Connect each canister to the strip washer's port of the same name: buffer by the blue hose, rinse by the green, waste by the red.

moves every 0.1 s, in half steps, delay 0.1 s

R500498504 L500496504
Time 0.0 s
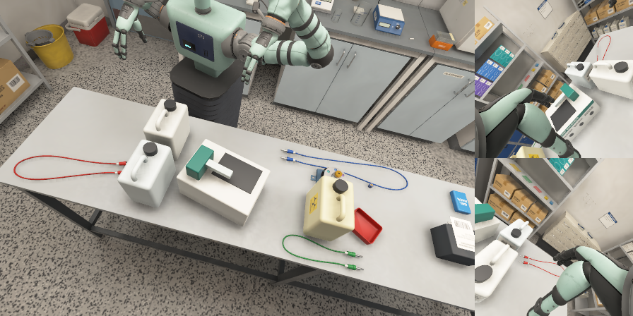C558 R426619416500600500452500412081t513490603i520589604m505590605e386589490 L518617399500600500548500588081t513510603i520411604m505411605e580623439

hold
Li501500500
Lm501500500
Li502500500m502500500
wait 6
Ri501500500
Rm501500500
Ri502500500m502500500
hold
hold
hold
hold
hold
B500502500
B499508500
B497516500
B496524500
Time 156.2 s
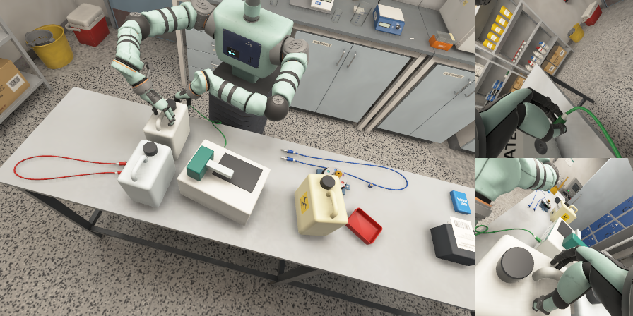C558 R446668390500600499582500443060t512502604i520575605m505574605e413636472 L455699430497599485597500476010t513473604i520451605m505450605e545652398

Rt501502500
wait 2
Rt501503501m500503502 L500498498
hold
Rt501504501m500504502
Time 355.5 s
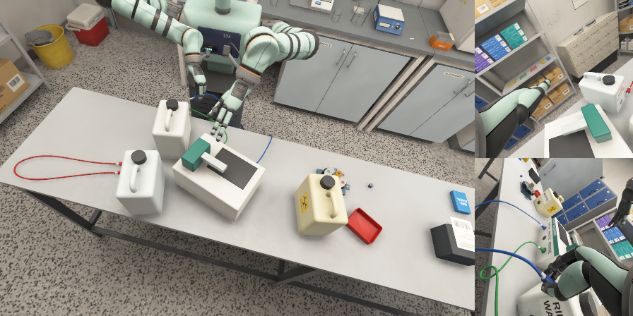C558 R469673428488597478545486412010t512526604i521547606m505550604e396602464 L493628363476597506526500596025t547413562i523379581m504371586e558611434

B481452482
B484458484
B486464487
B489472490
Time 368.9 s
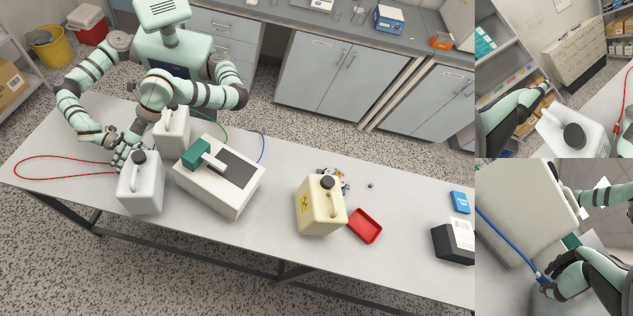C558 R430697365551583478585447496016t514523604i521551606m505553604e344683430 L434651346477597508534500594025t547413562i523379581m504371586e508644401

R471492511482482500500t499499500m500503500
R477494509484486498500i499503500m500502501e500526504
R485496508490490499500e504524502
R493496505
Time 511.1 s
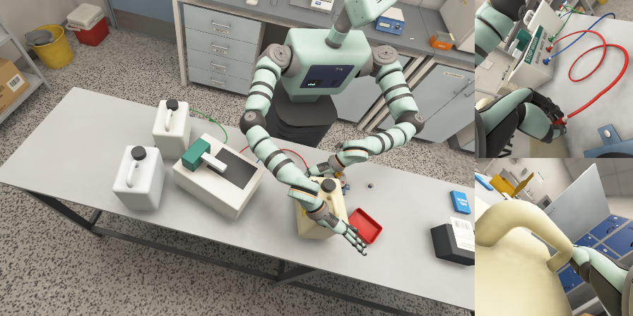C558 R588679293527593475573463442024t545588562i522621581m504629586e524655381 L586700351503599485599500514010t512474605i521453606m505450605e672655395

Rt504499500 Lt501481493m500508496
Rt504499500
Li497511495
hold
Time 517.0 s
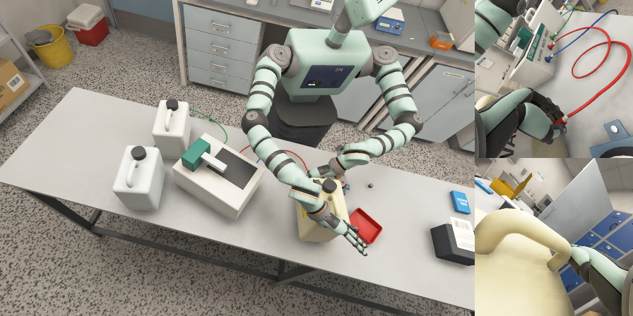C558 R588677294528594480573466440025t546587562i522621581m504629586e525653380 L586700348503599485599500514009t512474604i521453606m506451605e671655395

hold
hold
Rt506497500
Lt500480493m499506498
Rt507497500
Rt508496500
hold
Rt508496500
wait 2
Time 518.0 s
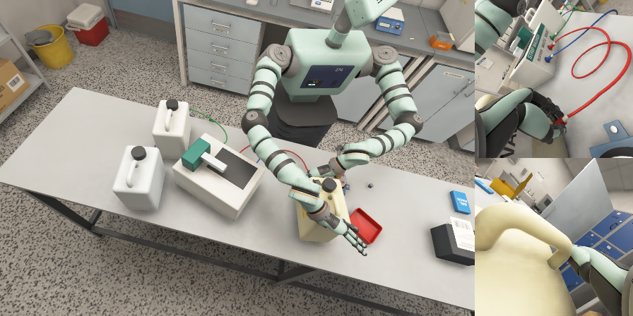C558 R588678294527594480573466441026t547586562i522621581m504629586e525653380 L586700348503599485599500514009t512474604i521453606m506450605e671655395

Rt504498499
Rt503499499
Rt502500499
Rt501501499
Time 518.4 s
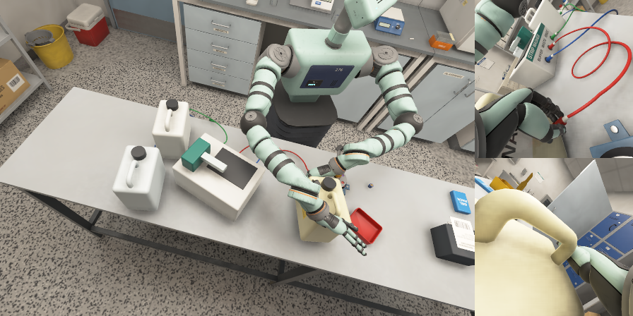C558 R588678294528594478573465441026t548586562i522621581m504629586e524654380 L586699348503599485599500514009t511474604i521453606m506450605e671655395

Rt499501500
Rt499501500
Rt497501500 Lt501486496i498509496m500504498
Rt498501500
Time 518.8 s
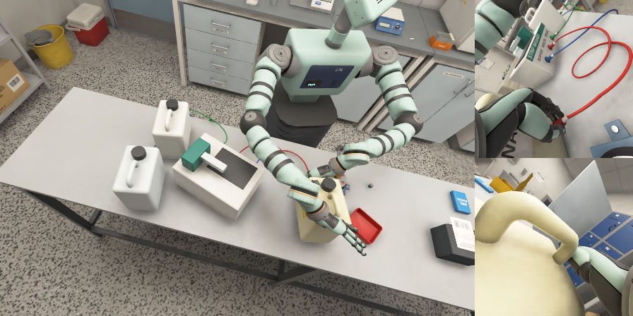C558 R587678294528593478573464441024t544589561i522621581m504629586e524654381 L586699348503599484599500514009t511473604i521454606m506450605e671655395

Rt499500500
Li497508497m499505498
hold
Rt503498501
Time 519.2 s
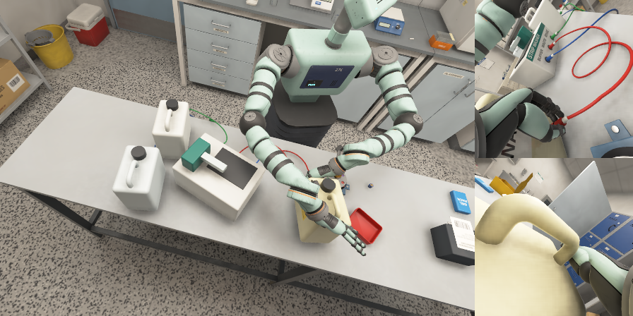C558 R587678293528593478573464441022t538590561i522621581m504629586e524654381 L586700348503599484599500514010t510474604i521454605m506449605e671655395

Rt504498501
Rt505498501
Rt505498501
Rt505498501
R506498505 L504496504t503487496i498510496m500506498
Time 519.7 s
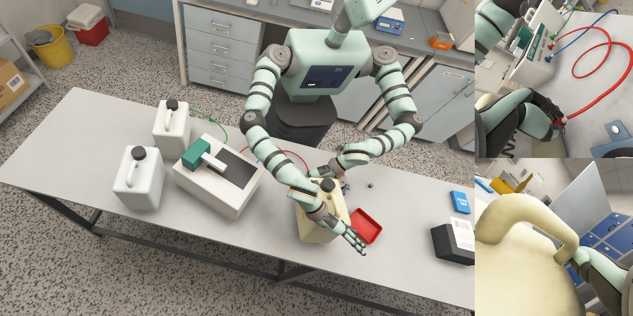C558 R587678294528593478573464441023t538590562i522621581m504629586e524654381 L586700348503599484599500514010t510473604i520453606m506449605e671655395

R506494501 L502496502
R504492496 L500496502
R503490494 L500496502
R501492494 L500496502
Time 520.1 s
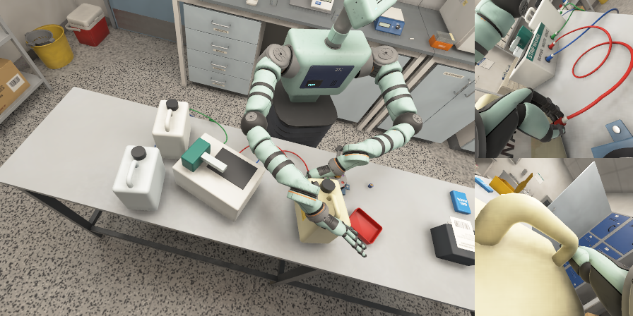C558 R587678292528593477573464442024t540589563i522621581m504629586e525654380 L586700348503599484599500514010t510473604i520453606m506449606e671655395

R501494494t502500500 L498494502
R501494494 Lt504486496m499506497
R501496492 L500496504
R503498492
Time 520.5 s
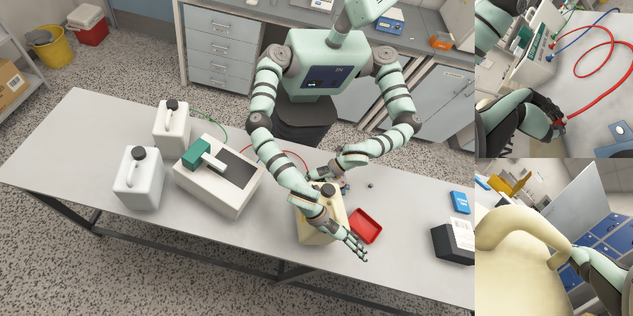C558 R587678289528593476573464442023t539589563i522621581m504629586e529653379 L585699347503599485599500514010t511474604i520454606m506449605e669655395

R501498488t505499500
R501498492t505499500 L502498500
Rt504499500
hold
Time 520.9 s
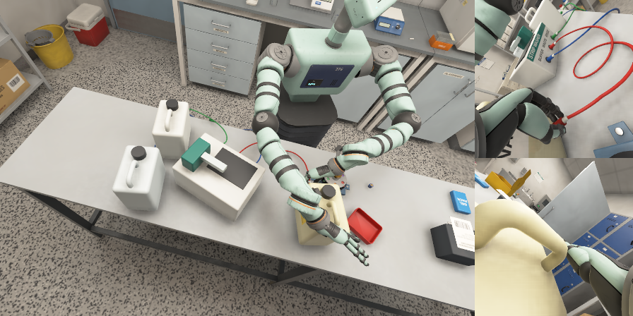C558 R587678286527593475573463442025t545588563i522621581m504629586e534652378 L585699347503599484599500514010t511474605i520454606m506450605e669655395

Rt501500500
hold
Rt501500500
Rt499500500
R501498506
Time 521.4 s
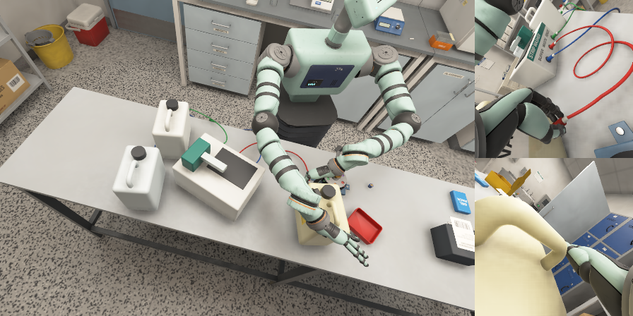C558 R587678286527593475573463442025t547587563i522621581m504629586e534652378 L585699347503599484599500514010t511474605i520454606m506450605e669655394

hold
R501496506
hold
hold
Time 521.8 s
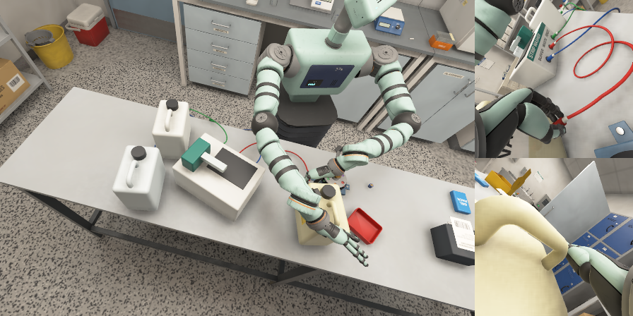C558 R587678286527593475573463442025t546587563i522621581m504629586e533652378 L585699347503599484599500514010t511474605i520454606m506450605e669655394

L500496502500498500500
L500496502502496500500
L498498502502496500500
L498498502502496500500
L500496504500496500500
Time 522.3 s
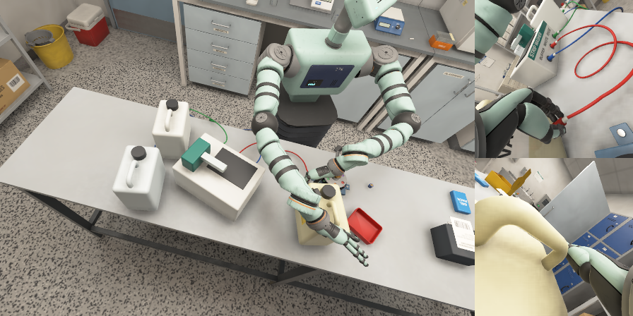C558 R587678286527593475573463442025t546587563i522621581m504629586e533652378 L585699347503599486599500516010t511474605i520454606m506450605e668655394

L500496504500496500500
hold
hold
R503496508
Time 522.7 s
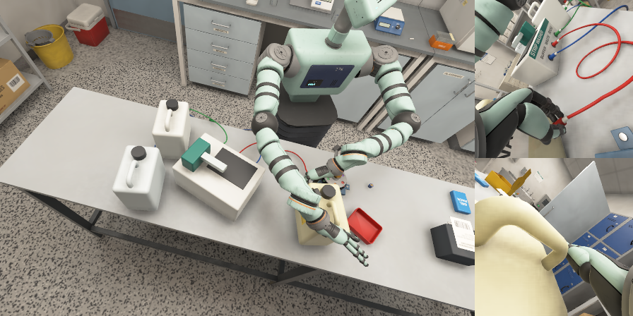C558 R587678286527593475573463442025t546587563i522621581m504629586e533652378 L584699347503599486598499519010t511474605i520454606m506450605e668654394

R505496513
R503498512
R501500510
R501502508t499500500
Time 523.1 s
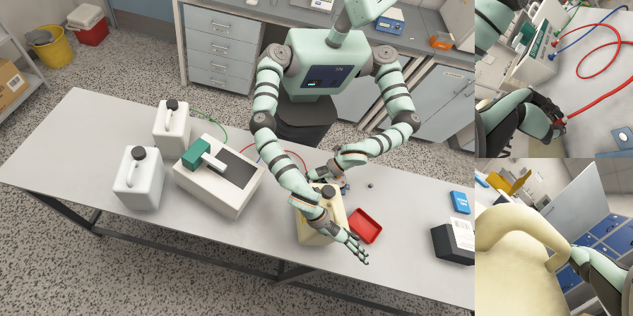C558 R587678288527593475573463442025t546587563i522621581m504629586e532653379 L584699347503599486598499519010t511474605i520454606m506450605e668654394

R501504508t499500500 L502498502t504485495m500505498
R503506506 L502498500
R503506506t501500500 L500496498
Rt502500500 L500496496
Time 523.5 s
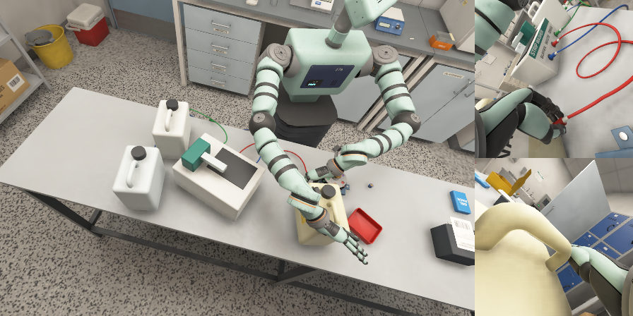C558 R587679288527593476573464442024t543588562i522621581m504629586e532653379 L584700347503599486598499519010t512474605i520454606m506450605e668654394

L503496494
Rt504499500 L505496493
Rt504499500 L503498492t503484495
Rt503499500 L501498492t503482494i497511495m499506498
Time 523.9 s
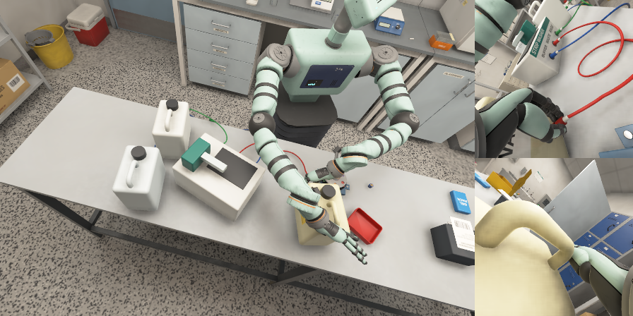C558 R587679288527593476573464442024t544588562i522621581m504629586e532653379 L584699345503599486598499519010t513474605i521453606m506450605e667654394

Rt506498500 L503496494t502481493i497512495m499507498
R503498510494500501500t504498500 L502494496t501480493
Rt505498500 L504494498
R503498508t506498500
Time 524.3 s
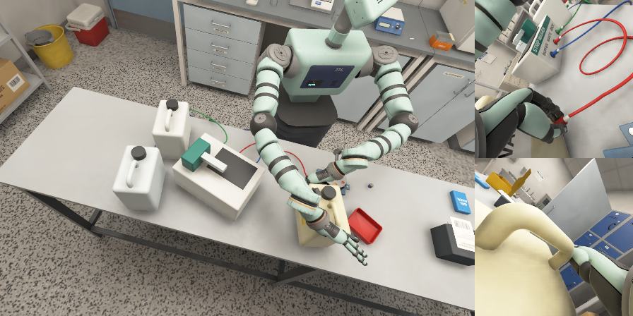C558 R587679287527594478573465441024t543589562i522621581m504629586e532653379 L584700343503599487598499519009t514474605i521453606m506451605e666655394

R504494504t509497500 L504496502
R504490500
R504486498t507497500
Lt501483494i497511495m499505497
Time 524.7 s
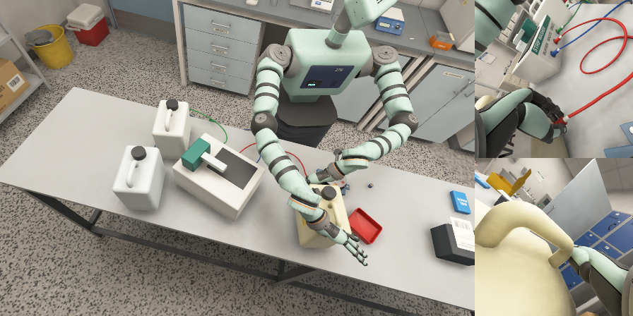C558 R587679287527593477573464441025t547587562i522621581m504629586e533652378 L584700343503599486598499519009t513474605i521454606m506450605e666655394

R505494507 L501496506t502486495i497509496m499504498
hold
hold
R502498500t502499500 Lt502485496i498509497
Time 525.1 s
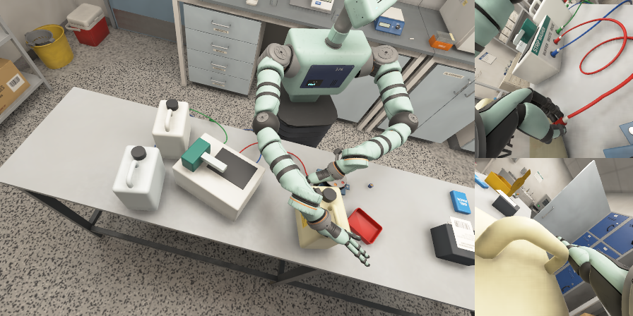C558 R587677286527593476573464442027t550586562i522621581m504629586e534651378 L584699343503599486598499519010t512474604i520454605m505450605e666655394

R502496496t501500500
R503496492t499500500 L502496500
R501496492t496502500 L502496498
R502496498t495502500 L502496496
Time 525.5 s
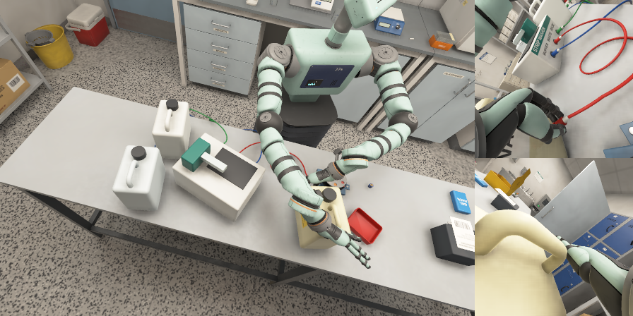C558 R587677285527593475573463442027t552585562i522621581m504629586e538650378 L584699343503599486598499519010t512474605i520453606m505450605e665655394

R502496502t499501500 L502496496
Rt498501500 Lt502485495i498510496m500505498
L502498498t501483494i497511495m500506497
Lt501481493i497512495m500507497
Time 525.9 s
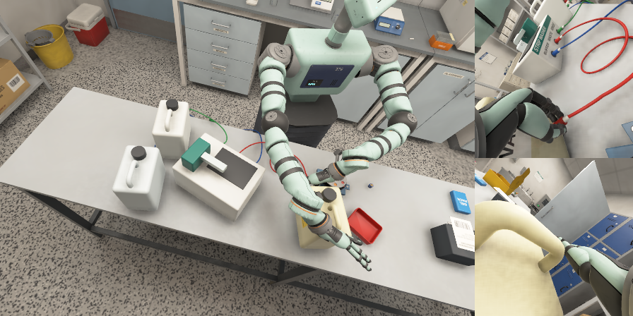C558 R587677283527593475573463442026t549587562i522621581m504629586e541649377 L584699343503599486598499519010t512474605i520453606m505450605e665655394

Rt501500500 Lt501480493
Rt501500500
L504496500
hold
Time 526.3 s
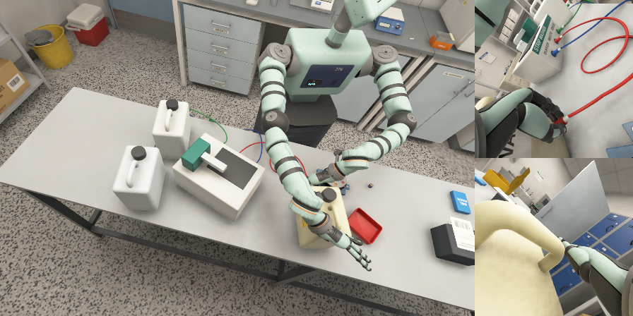C558 R587677283527593474573463442026t548587562i522621581m504629586e541649377 L584699342503599486598499519009t512473605i520453606m506450605e665655394

Rt499500500 L504496498
L506494499
hold
hold
